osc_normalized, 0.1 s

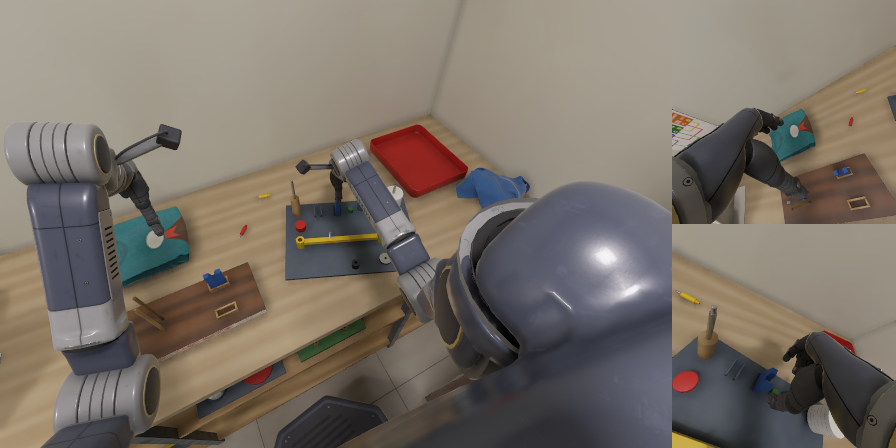R 578 -388 111, 0 0 -100, 87 -50 0, 37, tips 15 11 124, 15 82 125, 6 44 74, -10 40 66, -22 39 59. L 571 34 324, 0 0 -100, -100 0 0, 96, tips 15 12 123, 21 -106 124, 4 -106 125, -13 -107 122, -28 -104 102. Base. Camera 95 -44 739, 49 -34 -80, -57 -82 0

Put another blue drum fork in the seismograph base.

[0.000, -0.001, -0.060, 0.000, 0.000, 0.000, 0.23, 0.000, 0.000, 0.000, 0.000, 0.000, 0.000, 0.000, 0.000, 0.000, 0.000, 0.000, 0.000, 0.000, 0.000, 0.000, 0.000, 0.000, 0.000, 0.000, 0.000, 0.000, -1.00, 0.000, 0.000, 0.000, 0.000, 0.000, 0.000, 0.000, 0.000, 0.000, 0.000, 0.000, 0.000, 0.000, 0.000, 0.000, 0.000, 0.000, 0.000]
